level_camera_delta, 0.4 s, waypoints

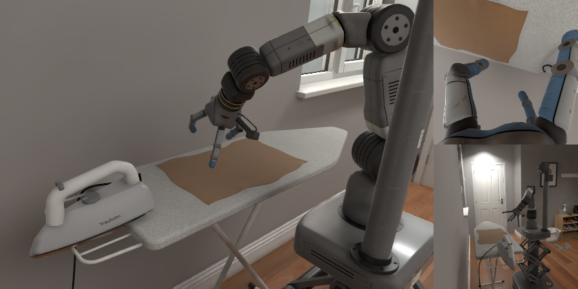R -2 280 802, -29 77 57, -96 -23 -18, 75, tips 0 -45 123, 96 0 109, 0 44 123, -96 0 109. Camera 1361, 1 36 93, 100 -4 0

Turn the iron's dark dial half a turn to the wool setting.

R467519440453565540484t500509500i500500500m500492500r500500500
